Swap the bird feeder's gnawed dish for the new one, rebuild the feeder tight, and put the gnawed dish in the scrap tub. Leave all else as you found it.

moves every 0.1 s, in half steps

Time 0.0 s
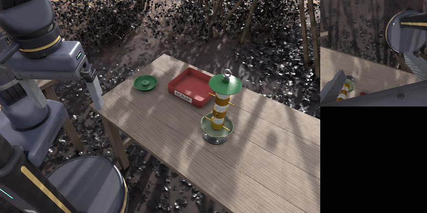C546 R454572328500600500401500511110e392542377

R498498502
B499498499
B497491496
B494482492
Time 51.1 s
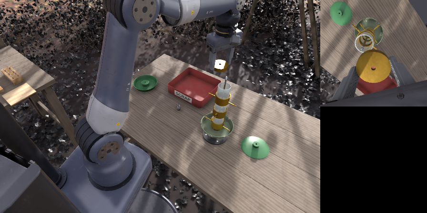C546 R549618420501600499408500460058e486539369

R435530544
R441566539
R447592535
R455608527
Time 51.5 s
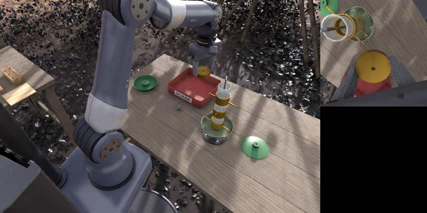C546 R537634429500600499408500460058e483539374

R463614523
R468616519
R472618517
R476616515
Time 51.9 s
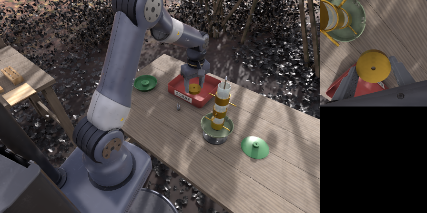C546 R530660433500600499408500460058e487546383

R476616515
R478618513
R478618513
R480620512
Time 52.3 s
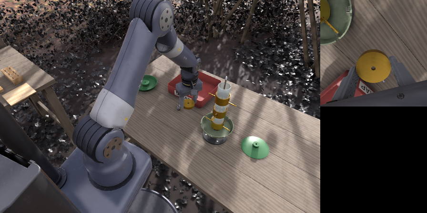C546 R525687436500600499408500460058e494558396

R482616510
R486608506
R490596504
R496572500
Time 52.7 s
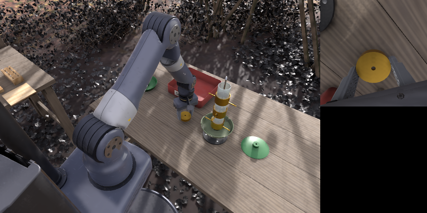C546 R523710438500600499408500460058e499574407

R498546498
R500526498
R500516500
R500506498
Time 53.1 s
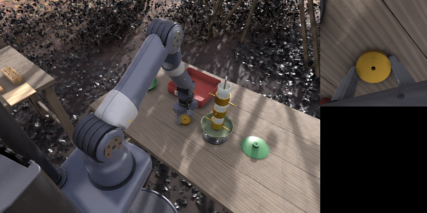C546 R523716438500600500408500460058e501580410

hold
hold
R498500498500500500511
hold
R500500498
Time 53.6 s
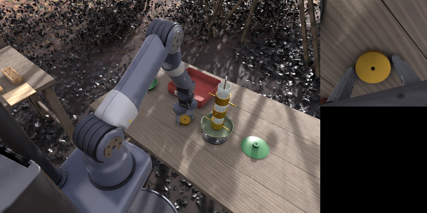C546 R523716438500600500408500460069e501581410

hold
R500490498500500500511
R500476500
R500462494494492496507
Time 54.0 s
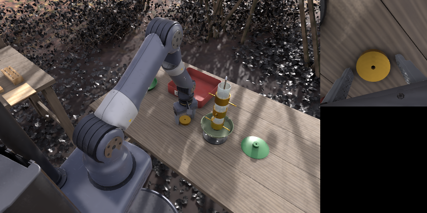C546 R523714438500600499408500460080e501579409

R500452486482478490500
R503440470470464483500
R509426446461456473500
R516426434459450467500
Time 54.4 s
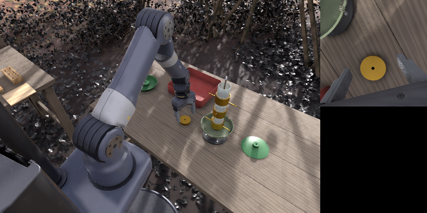C546 R524701431515597481421501439085e493570408

R524440435459448461500
R533456443461448457500
R539468453467448453500
R541476463473450453500
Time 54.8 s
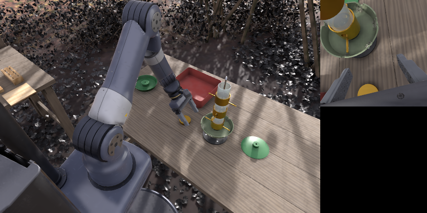C546 R531691419554579470450500413085e485566409

R541480473477450451500
R545484479483452450500
R548486485487454448500
R544490493493460454500
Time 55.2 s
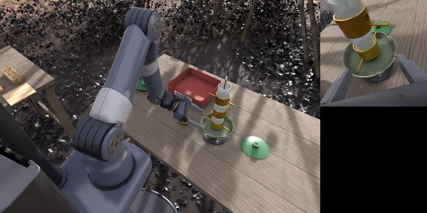C546 R540687415586548486484500401085e486575415

R532496499497472468500
R520500500500484482500
R508500498500494492500
hold
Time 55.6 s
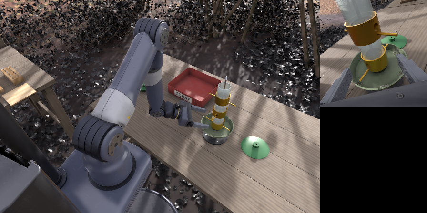C546 R545687415594534498498500400085e491582418

hold
hold
hold
R500500498
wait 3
R518506498
R536514497
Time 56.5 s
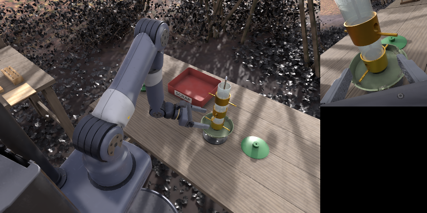C546 R547687415594534498498500400085e492583417

R550518497
R556518497
R550512497500498500500
R536506497
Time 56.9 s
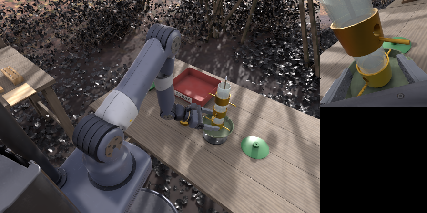C546 R558691414594534498498500400085e501587413

R518502498
hold
hold
R500498498500500500460
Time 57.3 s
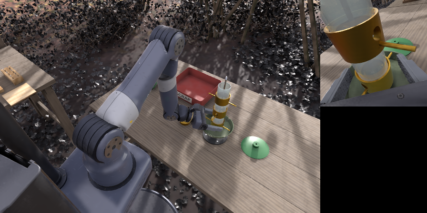C546 R560692414594534499499500400085e503587412

R500498500500500500460
R500498500500500500460
R498498498500500500468
hold
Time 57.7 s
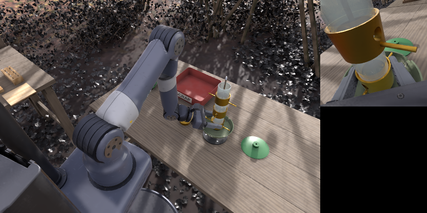C546 R560691414594534499499500400058e503587412

hold
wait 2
R500490498
R500476498
R500452500
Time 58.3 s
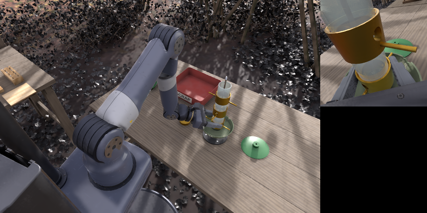C546 R560689414594534499499499400057e502585412

R498432500
R498412498
R500396498
R500388498
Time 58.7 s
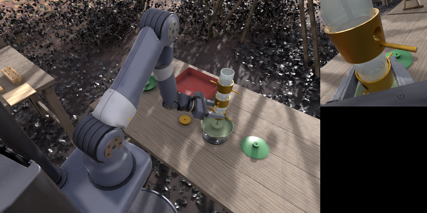C546 R560672414594534499499499400057e497568404

R500388498
R500386498
R500386498
R500386498
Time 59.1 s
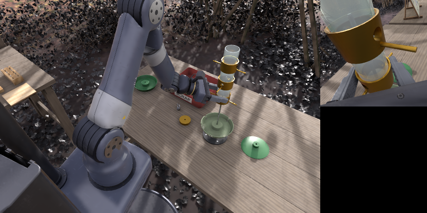C546 R560647414594534499499499400057e486549389

R498388498
R498392498
R500398500
R500416500
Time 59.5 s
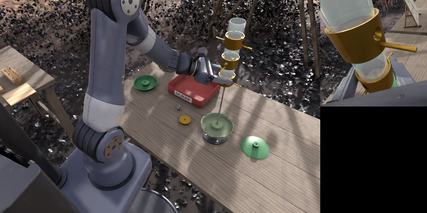C546 R560624414594534499499499400057e474537374

R500434496500504500500
R502450480500510500500
R501460462500514498500
R503474440500520498500
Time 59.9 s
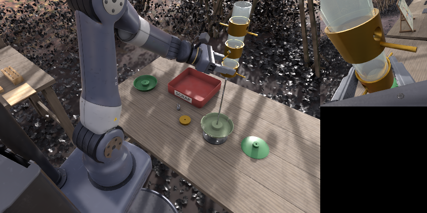C546 R560613410594534493493500400057e469533366

R504488426500522498500
R504510422500520500500
R504532424500518500500
R504558430500514498500
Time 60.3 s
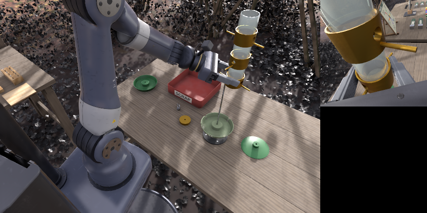C546 R562615394592534479478500402057e470533363

R502582436500510498500
R503594446500508500500
R503598452
R503602458498504500500
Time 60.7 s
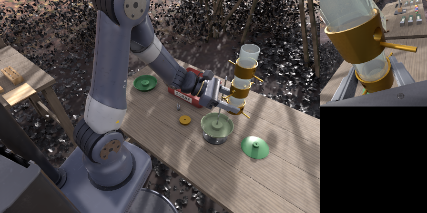C546 R563635381590534474472500404057e482539372

R501602462
R501602466
R501604468
R501604470
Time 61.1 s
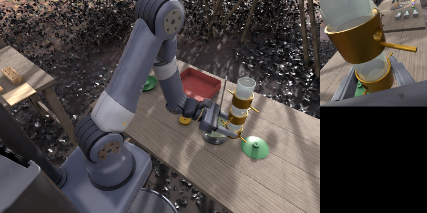C546 R563658374590534472471499404057e502555383

R501602472
R499602472
R499606472
R501604474502502500500
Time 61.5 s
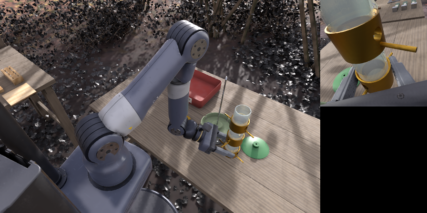C546 R564681368590534472471500404057e519578390

R501604476
R500594482500504500500
R498582488
R498564494
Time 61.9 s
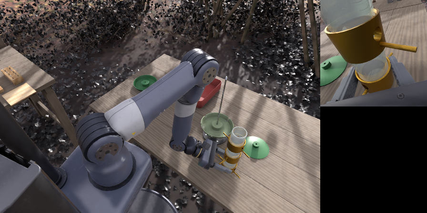C546 R564703364589534470468500405057e528601392

R498542498
R498526500
R498518500
hold
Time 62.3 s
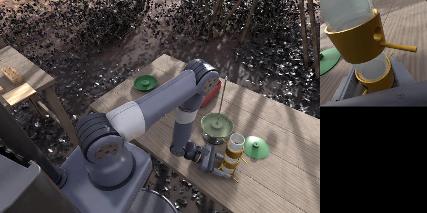C546 R564711364589534470468500405057e529609392

hold
R498502498500502502511
hold
R500500500500500500500
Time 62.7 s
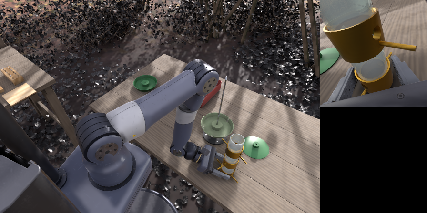C546 R564711364589534469468499405068e529609393

hold
R496498500500500500516
R480496504
R464492511500500500497
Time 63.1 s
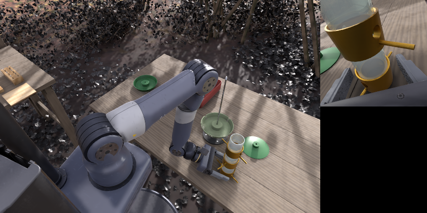C546 R563711364589534470468500405084e528609394

R446490519502498502500
R435486526502494508500
R429474536507486522500
R427462548509478534500
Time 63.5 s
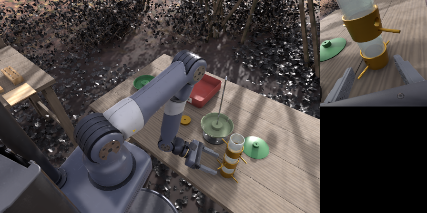C546 R549707370587542475473500404074e519603404

R427448562509476540500
R434436578507476538500
R452428591505482530500
R474428599502490520500
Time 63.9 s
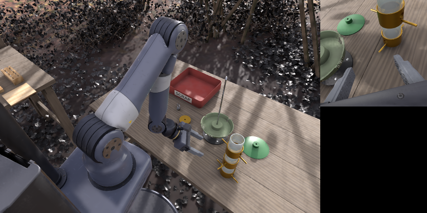C546 R535694386576564491489499401074e502574405

R503438606502498512500
R529456605
R552482597502500504500
R568508578
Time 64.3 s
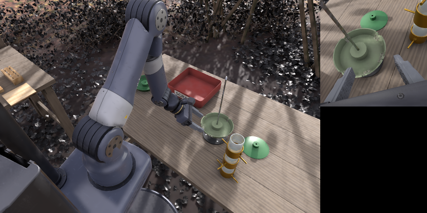C546 R540685409572569493490500400074e490561402

R567530542500500502500
R560542515
R552546497
R546544493
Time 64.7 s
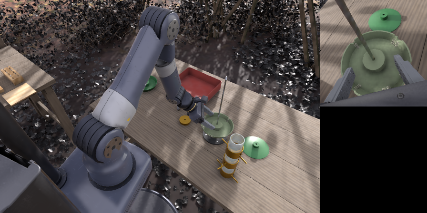C546 R554693415572569493490500400074e499570404

R536534493
R524522495500500500460
R510510498500500500460
R502500498502500500464
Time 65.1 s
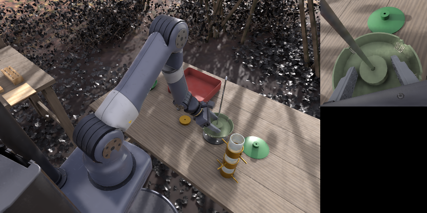C546 R559699414572570493490499400060e505576404

hold
hold
hold
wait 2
R500486498
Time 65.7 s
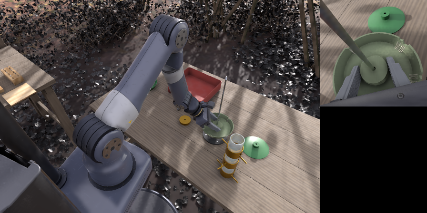C546 R559699414571570493490500400049e505575404

R500470498
R500442498
R498416498
R498394498
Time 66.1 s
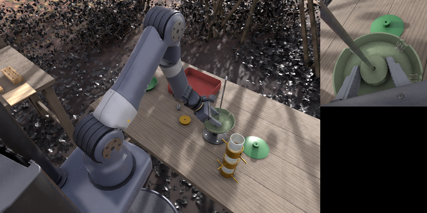C546 R560687414571570493490500400049e500565399

R500384498
R500380498
R500382498
R500382498
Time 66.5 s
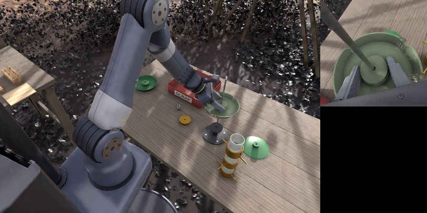C546 R559661414571570493490500400049e489548386

R500382498
R500386498
R502396498
R500422498
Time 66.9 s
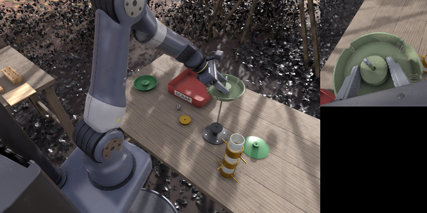C546 R560637414572570493490501400049e478537372

R500450498
R502478498
hold
hold
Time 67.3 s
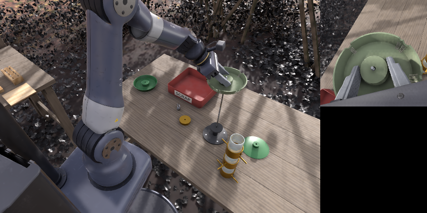C546 R560631414571570493490500400049e475535369

R500482498
R500464500
R500446500500498500500
R498436506498494500500
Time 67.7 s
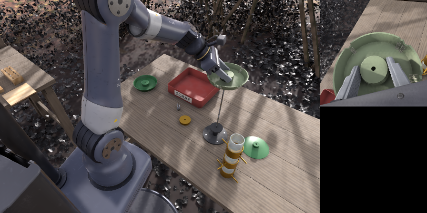C546 R560624414572569494491500400049e472534366

R497438530500480500500
R493452558500466500500
R490474584500462500500
R486502600500464500500
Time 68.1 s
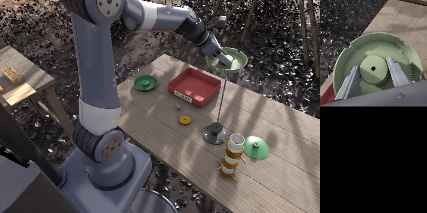C546 R558614426571570508512500401049e469533364

R485536608500472500500
R485560606502480500500
R486578600502486500500
R486586592502490498500
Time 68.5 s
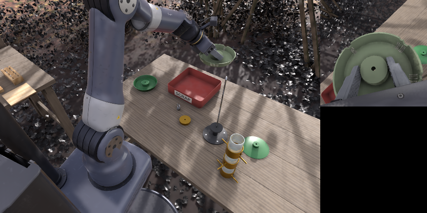C546 R555625449569570520528500404049e475539378

R486592586502492498500
R488596584500494500500
R490596578500496500500
R490598576502494500500
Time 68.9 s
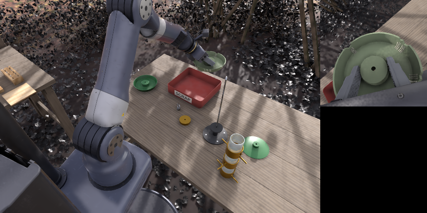C546 R552646468568570523532499405049e481552397

R488600574502494500500
R490600570500494500500
R490602568500494500500
R492604566502492500500
